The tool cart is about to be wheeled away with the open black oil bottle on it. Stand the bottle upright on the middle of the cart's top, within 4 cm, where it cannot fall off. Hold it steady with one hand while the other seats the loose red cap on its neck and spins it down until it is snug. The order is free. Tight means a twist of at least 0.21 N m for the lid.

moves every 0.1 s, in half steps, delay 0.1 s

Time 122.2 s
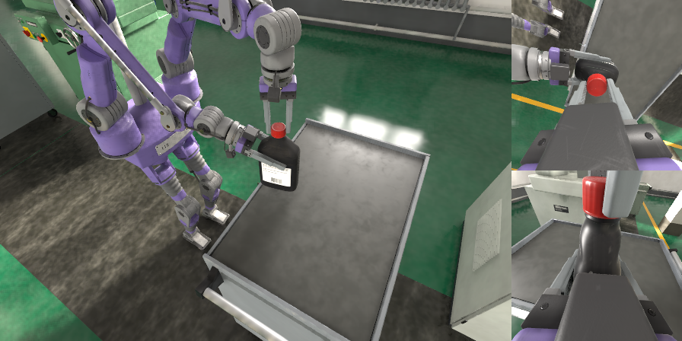C548 R519640385588534466464500407057e404547428 L513616388500600500600500494039e452561472

L500502500500540500500
L500502500500564500500
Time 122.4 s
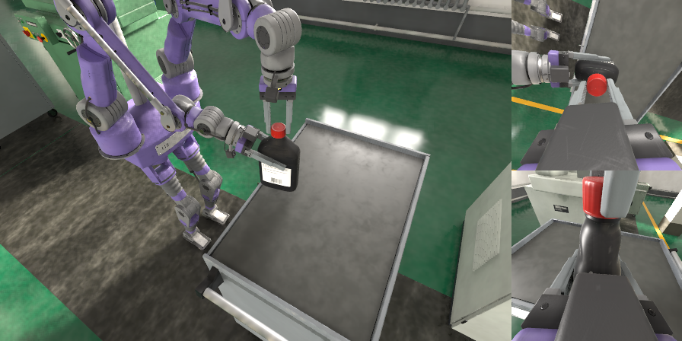C548 R519640385588534466464500407057e404547428 L513616388500600500599500484039e452561472

L500502500500584500500
L499502502500592500500
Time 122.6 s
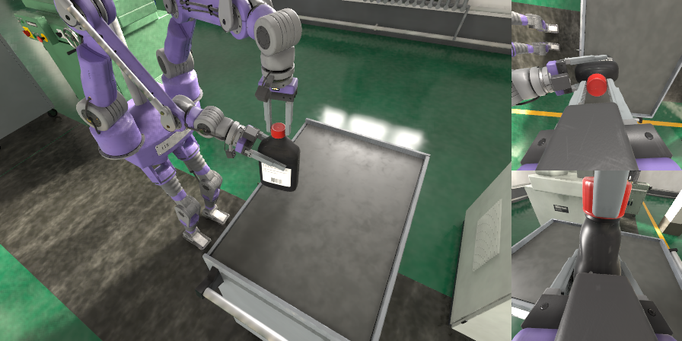C548 R519640385588535466464500407057e404547428 L513616388500600500591500458039e452561472

L499502502500594500500
L500502500500594500500
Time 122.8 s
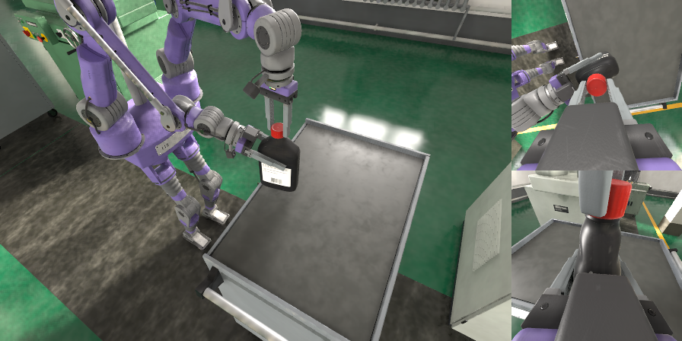C548 R519640385588534466464500407057e404547428 L513616388500600500571500429039e452561472

L500502500500592500500
L500502500500592500500
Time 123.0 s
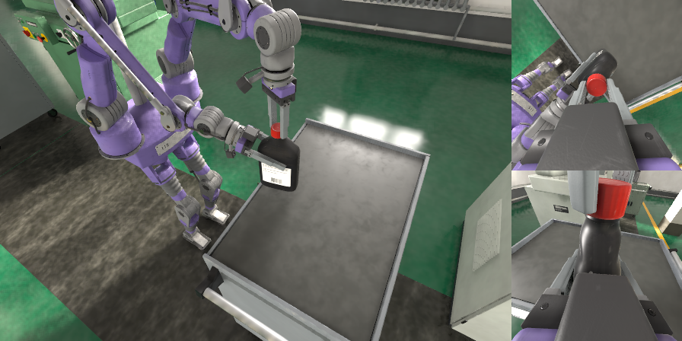C548 R519640385588534466464500407057e404547428 L513616388500600500542500409039e452561472

L500502500500594500500
L500502500500594500500
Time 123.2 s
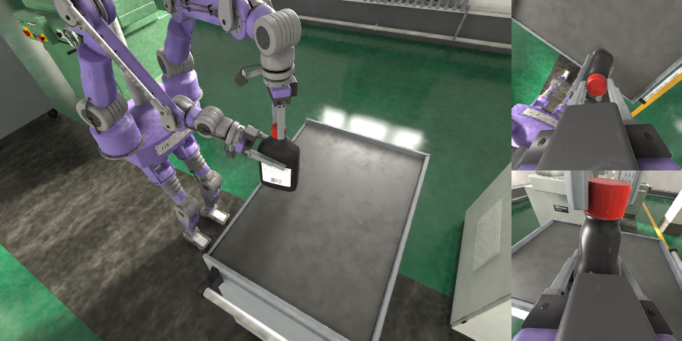C548 R519640385588534466464500407057e404547428 L513616388500600500508500400039e452560472

L500502500500594500500
L500502500500594500500
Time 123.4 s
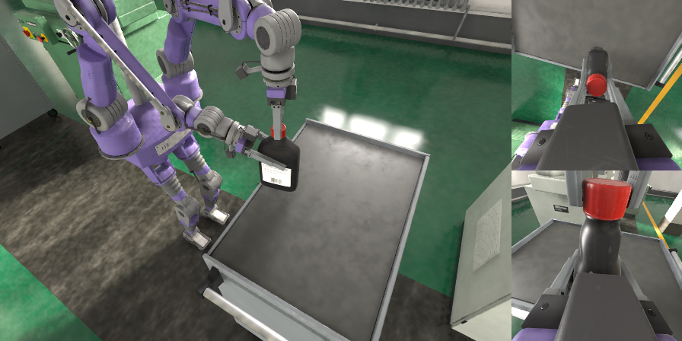C548 R519640385588534466464500407057e404547428 L513616388500600500473500404039e452561472

L500502500500594500500
L497502501500594500500
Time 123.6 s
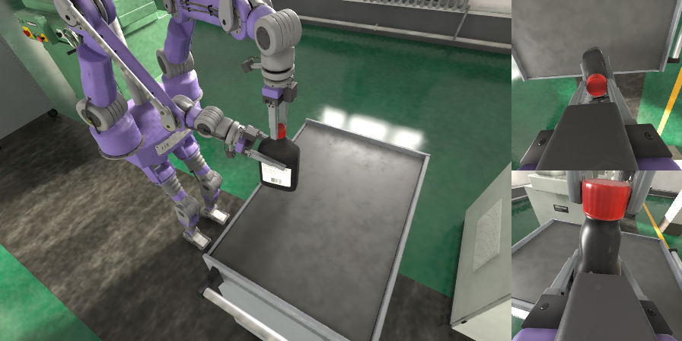C548 R519640385588535466464500407057e404547428 L513616388500600500441500419039e452561472

L497502501500592500500
L500502500500592500500
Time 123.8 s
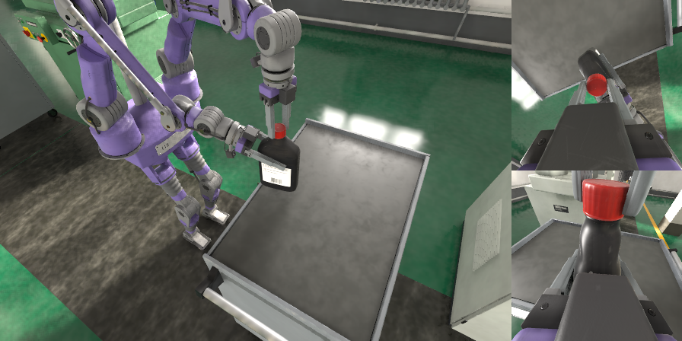C548 R519640385588534466464500407057e404547428 L513616388500600500417500444039e452561472

L500502500500594500500
L500502500500594500500
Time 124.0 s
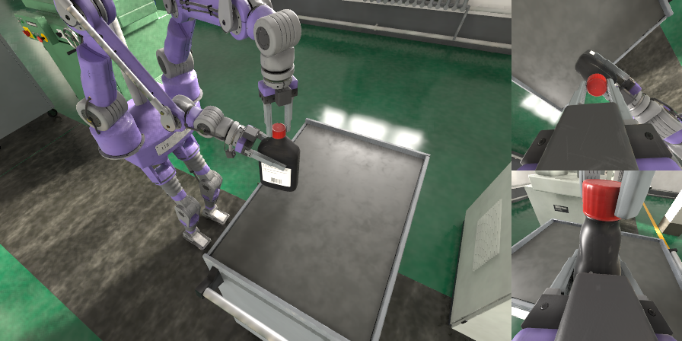C548 R519640385588535466464500407057e404547428 L513616388500600500403500476039e452561472

L499502502500594500500
L497502501500594500500
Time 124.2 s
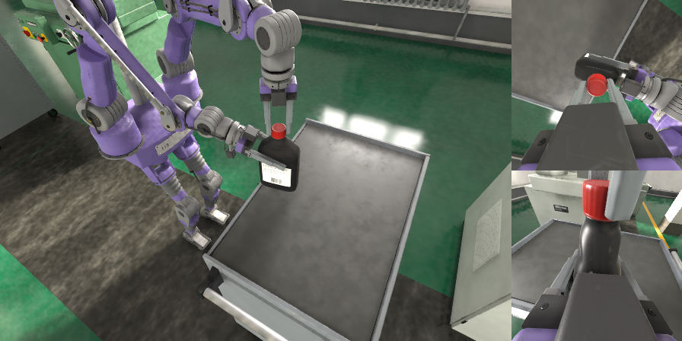C548 R519640385588535466464500407057e404547428 L513616388500600500401500511039e452561472

L499500502500592500500
L500502500500592500500
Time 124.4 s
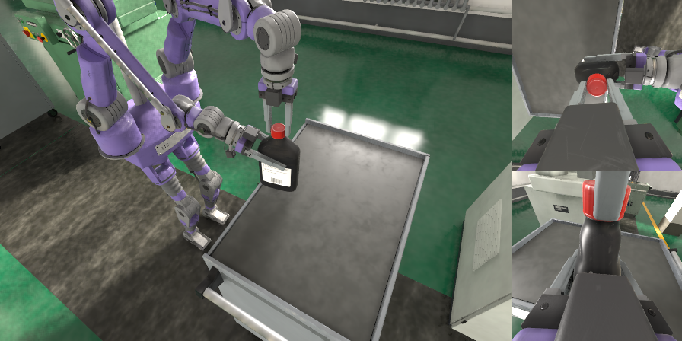C548 R519640385588534466464500407057e404547428 L512616388500600500411500545039e452561472

L500502500500594500500
L499502502500594500500
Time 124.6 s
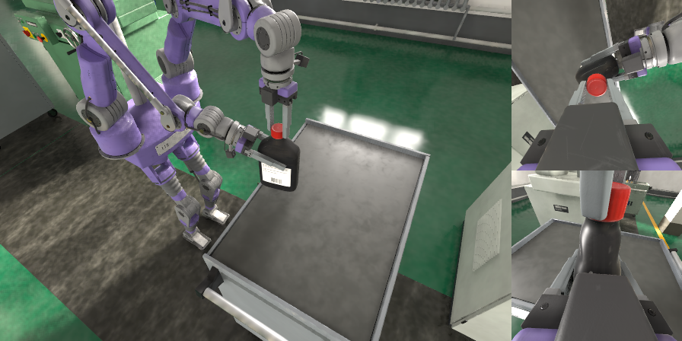C548 R519640385588535466464500407057e404547428 L512616388500600500432500573039e452561472

L499500502500590500500
L499500502500578500500
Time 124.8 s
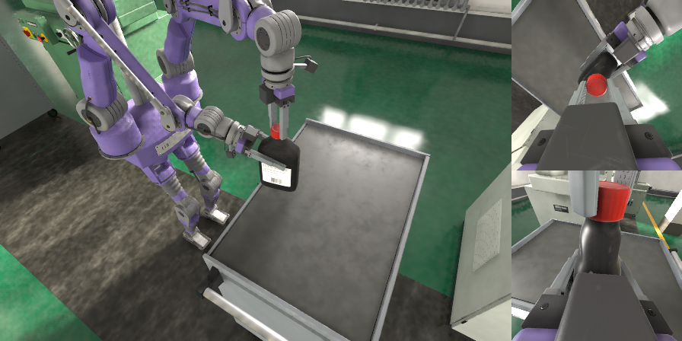C548 R519640385588535466464500407057e404547428 L512617388500600500461500592039e452561472

L499502502500566500500
L499502502500552500500
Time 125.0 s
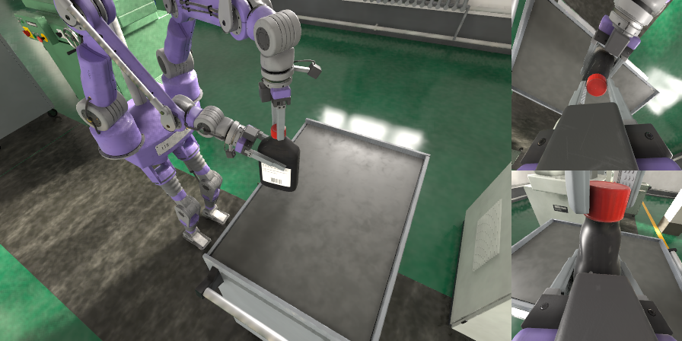C548 R519640385587535466463500407057e404547428 L512617388500600500487500599039e452561472

L499500502500538500500
L501500503500520500500
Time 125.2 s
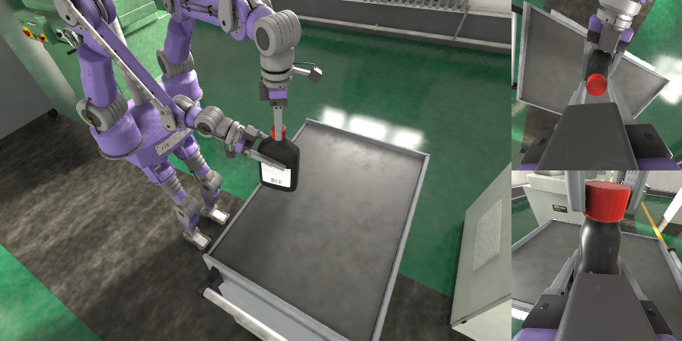C548 R519640385587534465463500407057e404547428 L512617388500600499504501600039e452560472

L501502503502508501500
L501502503
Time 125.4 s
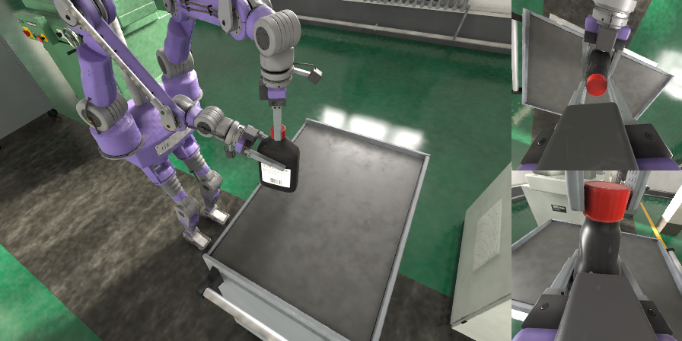C548 R519640384587534464462499407057e404547428 L512617387500600499509501600039e452560472

hold
L501500503501504498524
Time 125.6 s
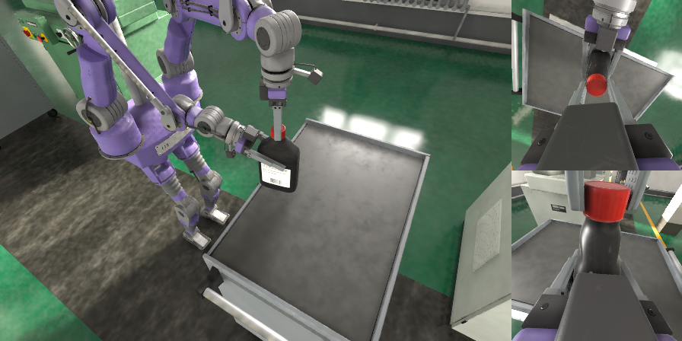C548 R519640384587535464462500407057e404547428 L512617387499600499509501600039e452561472

hold
hold
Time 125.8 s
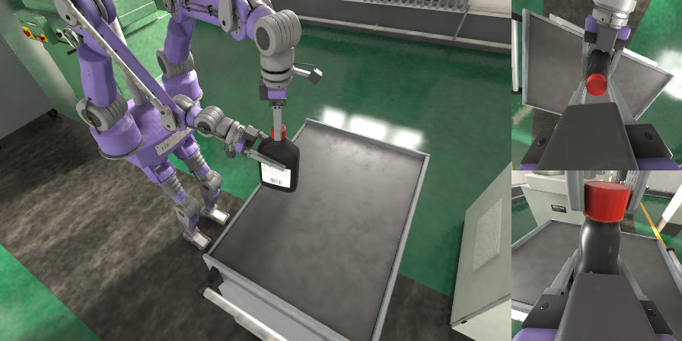C548 R519640384587534464462500407057e404547428 L512616387500600499509501600039e452560472

hold
L499500502
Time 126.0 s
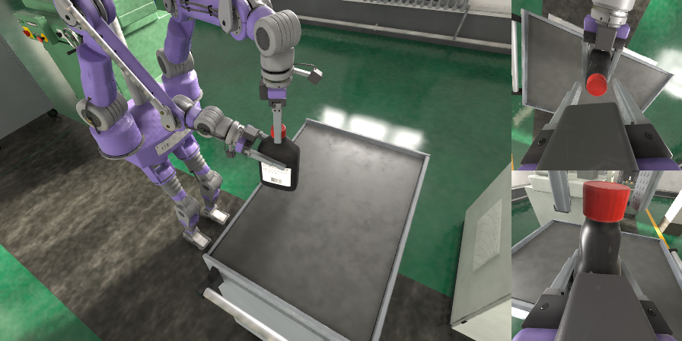C548 R519640385588534466464500407057e404547428 L512617388500600499510501600062e452560472

hold
L499496502
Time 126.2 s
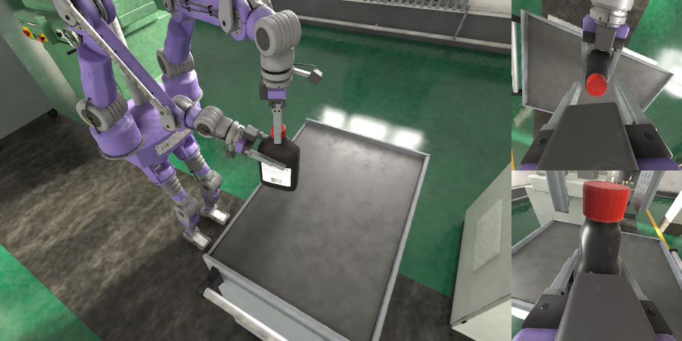C548 R519640385588534466464501407057e404547428 L512617388500600500510500599063e452560472

L500482500
L500464504
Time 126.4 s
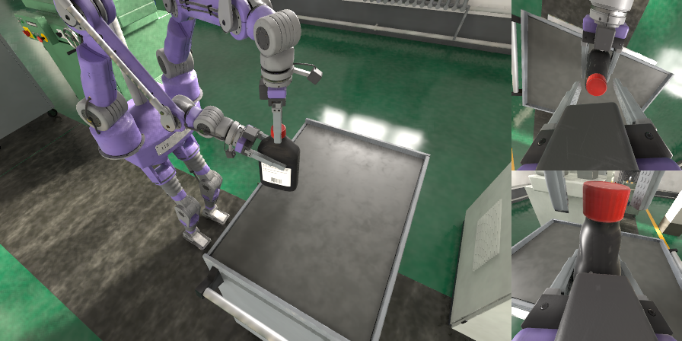C548 R519640385588534466464500407057e404547428 L512616388500600500511500599063e452560472

L498452525
R503496499 L499450549
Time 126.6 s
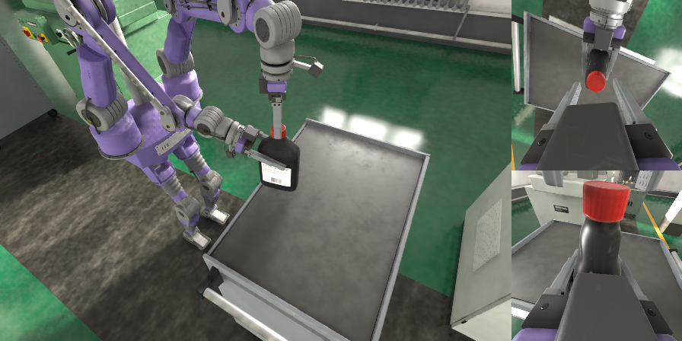C548 R519640385588534466464500407057e404547428 L512611389500600500511500599063e452561472

R516496494 L502464570
R535498487 L502480582
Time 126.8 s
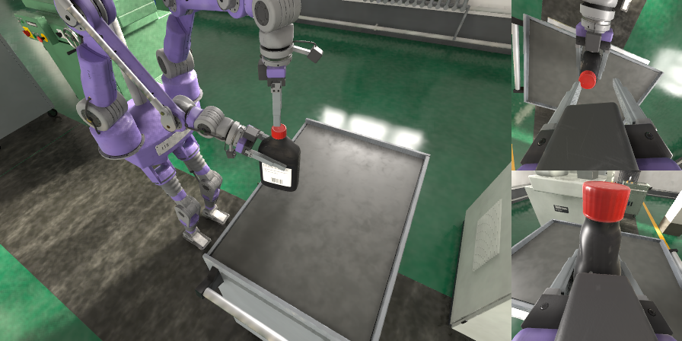C548 R520640385588534466464501407057e404547428 L513606395500600500510500599063e450557475

R557500477 L503488585
R573500471 L502490582
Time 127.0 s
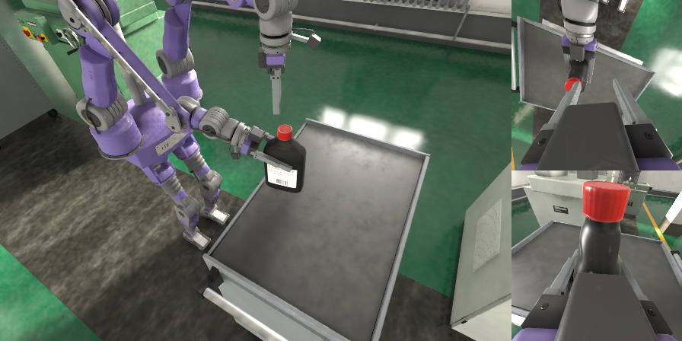C548 R525640383588534466464501407057e407549427 L513605404500600499511501599063e447552482

R581500466 L502492575502500501500
R580500468 L501492562
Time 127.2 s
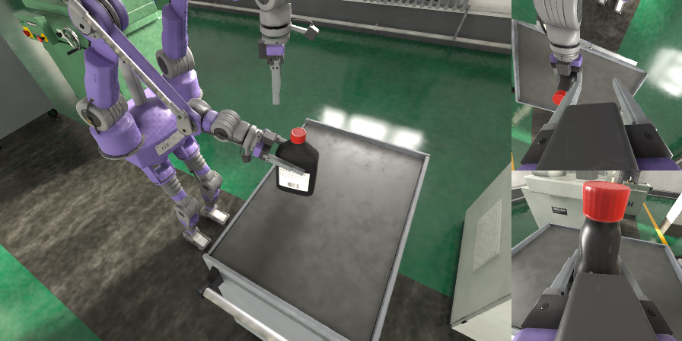C548 R534640379588534466464501407057e411551425 L513604413500600499510501599063e444548489

R573502471 L500494545
R564504474 L501494532
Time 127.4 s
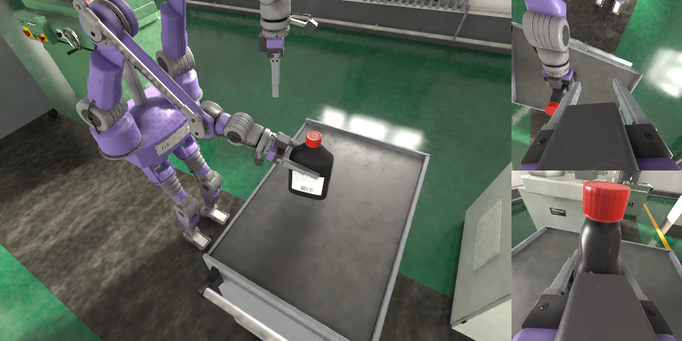C548 R543641376588534466464500407057e416555423 L513603419500600500510500599063e442546493

R552512479 L499496516
R541522484
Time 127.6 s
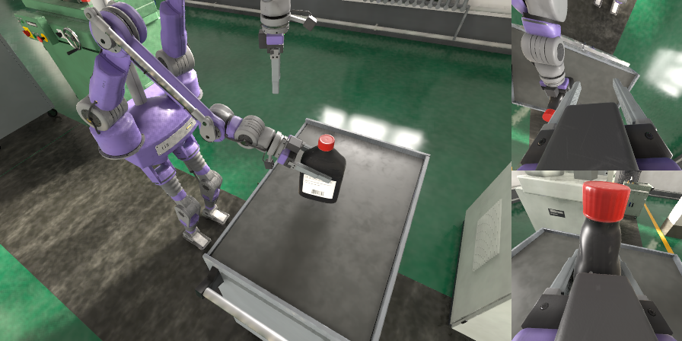C548 R550642373588534466464500407057e421559421 L513602422500600500511500599063e440545496

R528528490 L499500502
R516526494
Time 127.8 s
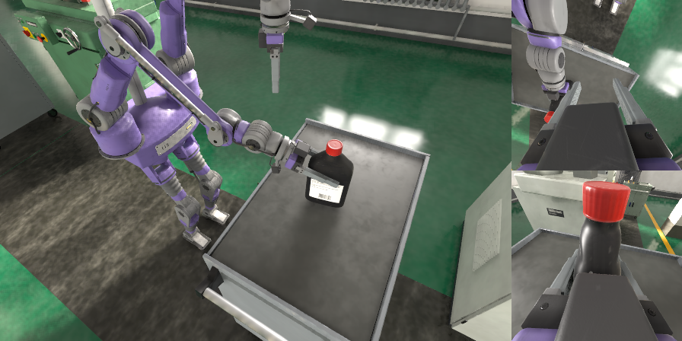C548 R554645371588534466464500407057e425562420 L513602422500600500511500599063e440545496

R506518499
R502510501
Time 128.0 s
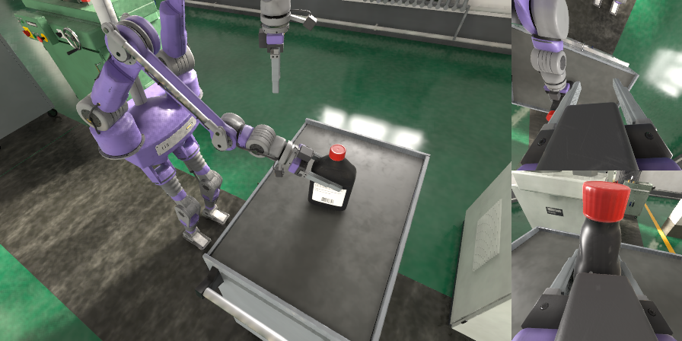C548 R555648370588534466464500407057e428565419 L513603422500600500511500599063e440545496

R500506500
R500504500
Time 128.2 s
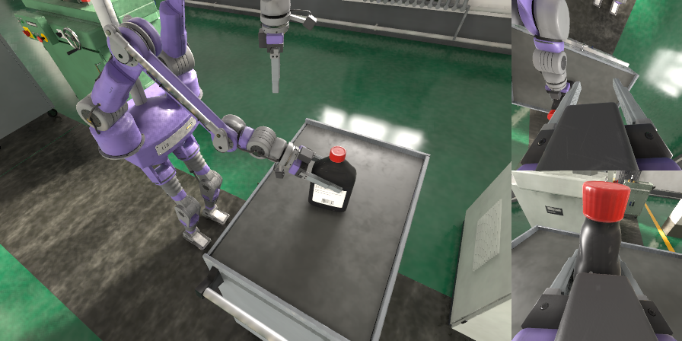C548 R556650370588534466464500407057e428566419 L513602422500600500510500599063e440545496

hold
hold
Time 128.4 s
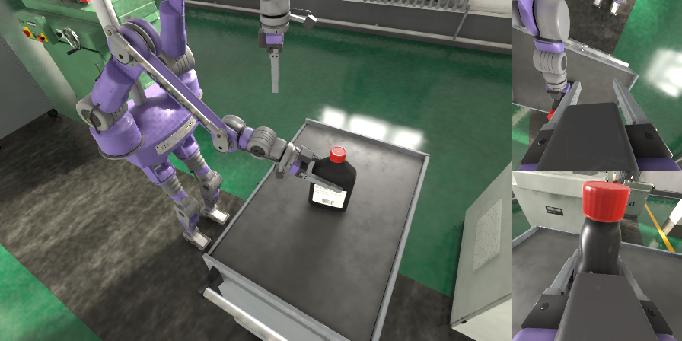C548 R556650370588534466464500407057e429567418 L513602423500600500510500599063e440545496

R498504499500500500523
hold
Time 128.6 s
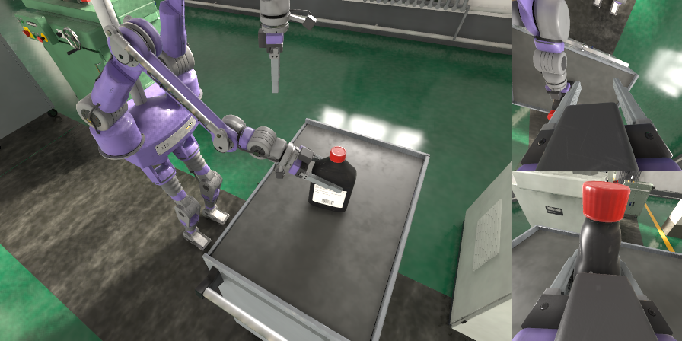C548 R556650370588534466464500407057e429567418 L513602423500600500510500599063e440545496

hold
hold
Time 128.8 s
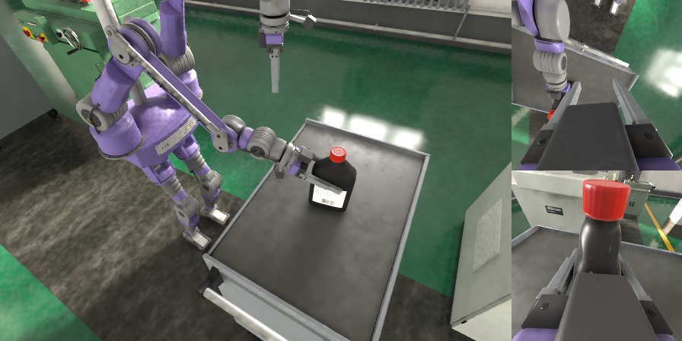C548 R556650370588534466464500407070e429567418 L513603423500600500510500599063e440545496

R500500500
hold
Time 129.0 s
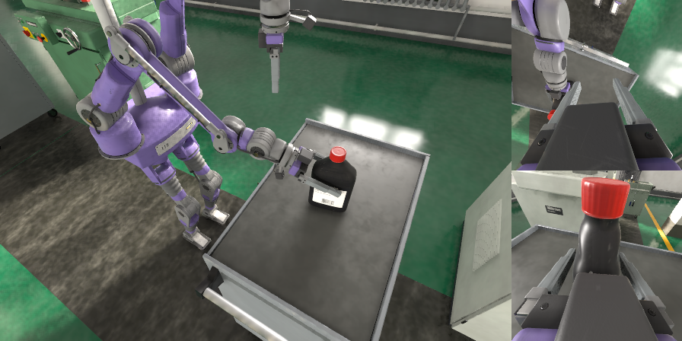C548 R555650370588534466464500407080e429567418 L513602423500600500510500599063e440545496

R498500503
R483498508
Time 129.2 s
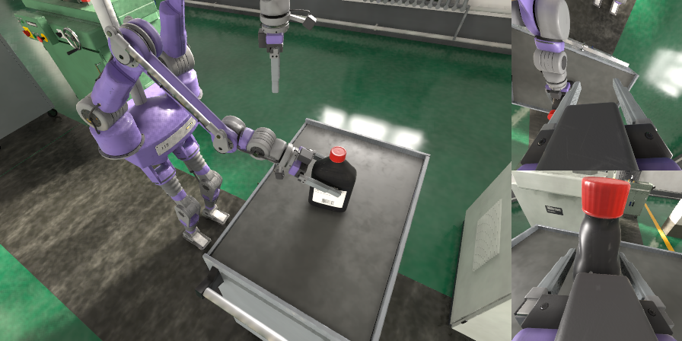C548 R555650370588534466464500407080e429567418 L513602423500600500510500599063e440545496

R465496513
R444494521
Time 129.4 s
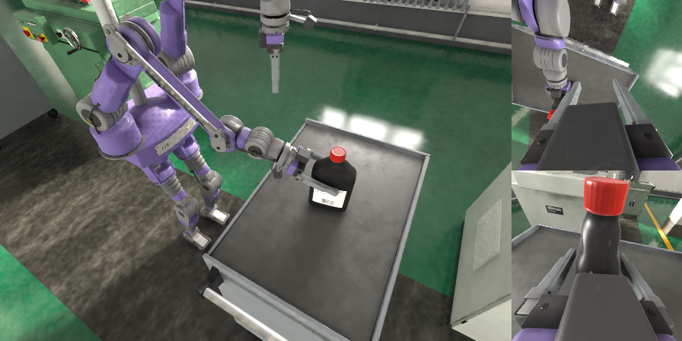C548 R553650372588534466464500407080e428566419 L513602422500600500510500599063e440545496

R428492527
R421490530
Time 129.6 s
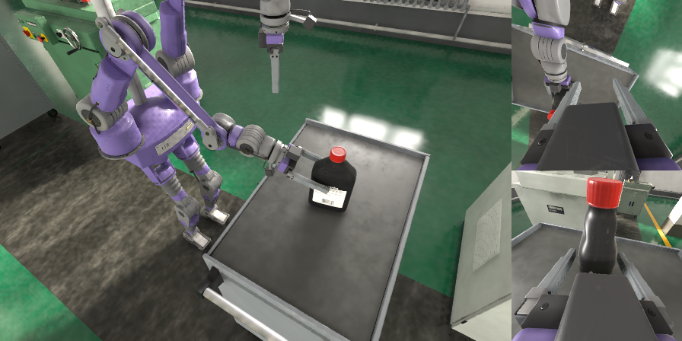C548 R546649374588534466464500407080e425563420 L513602423500600500510500599063e440545496

R421488530
R421484530
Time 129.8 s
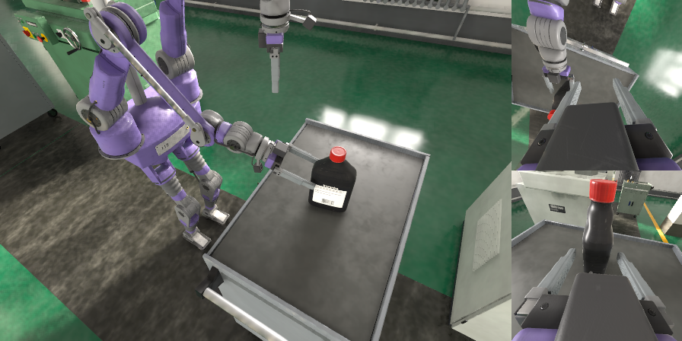C548 R537648378588534466464500407080e421559421 L513602423500600500510500599063e440545496

R424482530
R440484523
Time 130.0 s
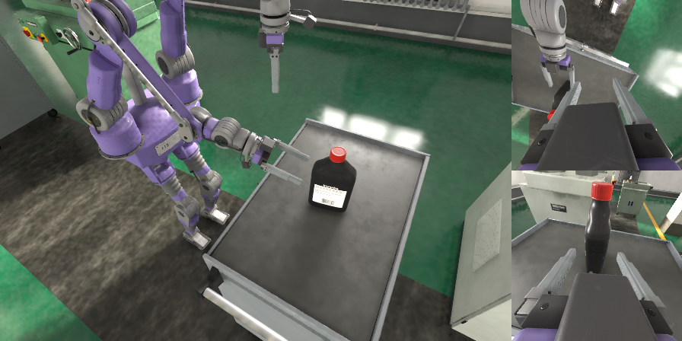C548 R528646381588534466464500407080e416555423 L513602423500600500510500599063e440545496

R459486516
R478492508
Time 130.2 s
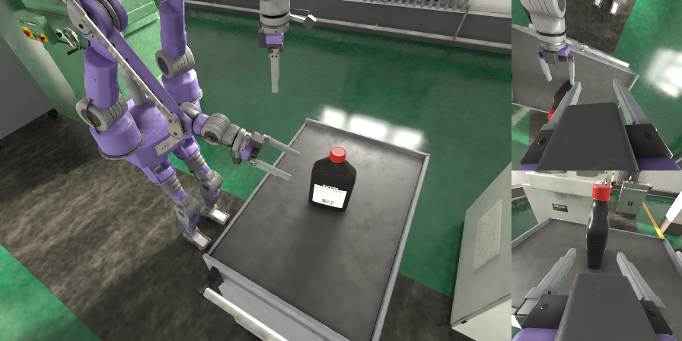C548 R522644383588534466464500407080e411551425 L513602423500600500510500599063e440545496

hold
hold
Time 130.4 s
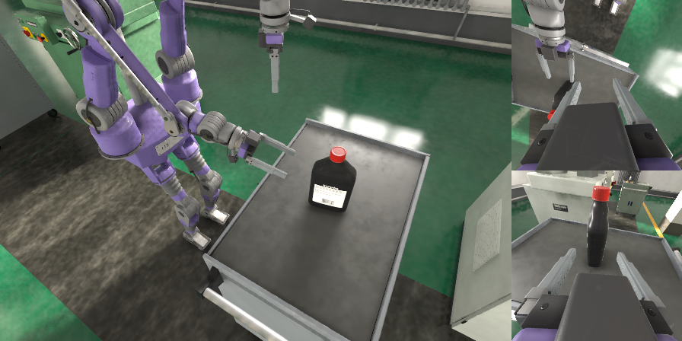C548 R520644384588534466464500407080e409550426 L513602423500600500510500599063e440545496

hold
hold
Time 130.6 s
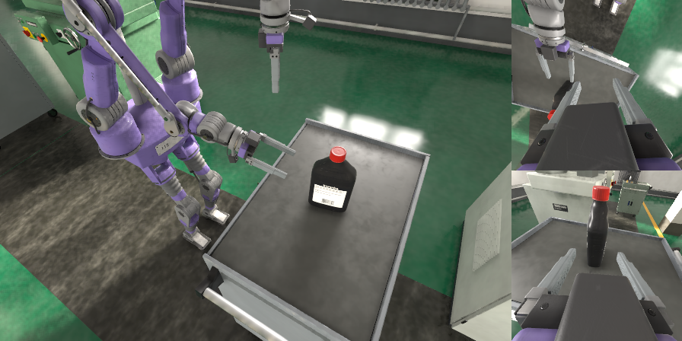C548 R521644384588534466464500407080e409550426 L513602423500600500510500599063e440545496

hold
hold
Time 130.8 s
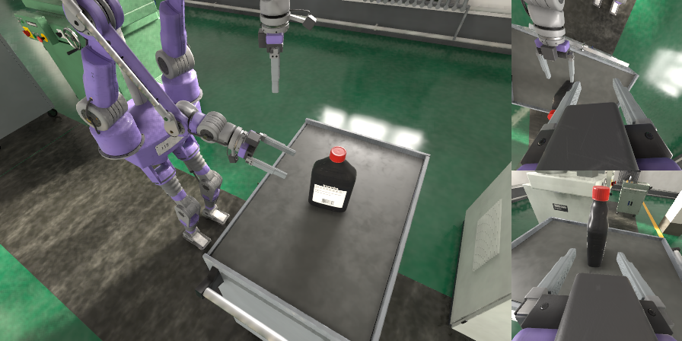C548 R521644384588534466464500407080e409550426 L513602423500600500510500599063e440545496

hold
hold
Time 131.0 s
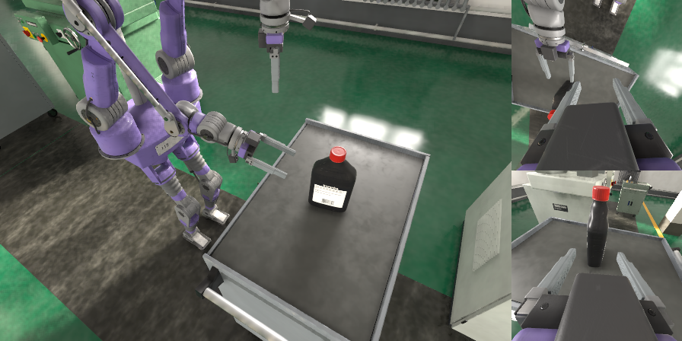C548 R521644384588534466464500407080e409550426 L513602423500600500510500599063e440545496

hold
hold
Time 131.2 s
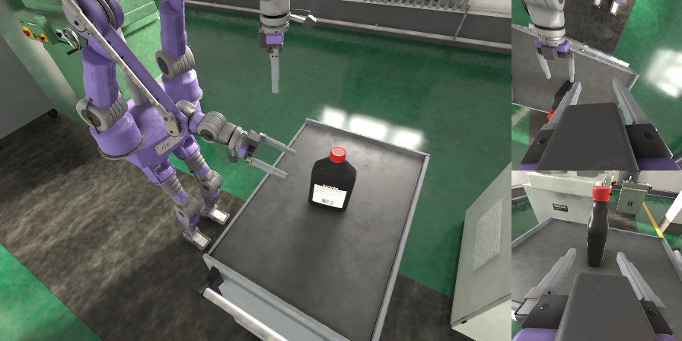C548 R521644384588534466464500407080e409550426 L513602423500600500510500599063e440545496

done
